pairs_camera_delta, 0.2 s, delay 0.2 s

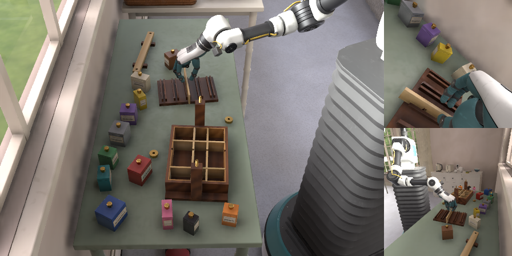R -19 -187 1559, -5 72 70, -99 4 -11, 18, tips 15 30 125, 24 63 125, 6 63 125, -10 40 66, -21 39 59. Base. Camera 1030, 0 -71 -70

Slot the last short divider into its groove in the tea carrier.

position x=+0 y=+17 z=+14 rotation rx=+0.0 ry=+0.3 rz=-0.3 grip=-18 thumb thumb_x=+0 thumb_y=+10 thumb_z=+0 index index_x=+0 index_y=-9 index_z=+0 middle middle_x=+0 middle_y=-9 middle_z=+0 little little_x=-1 little_y=+0 little_z=+0 | base forward=+0 left=+0 turn_left=+0.0
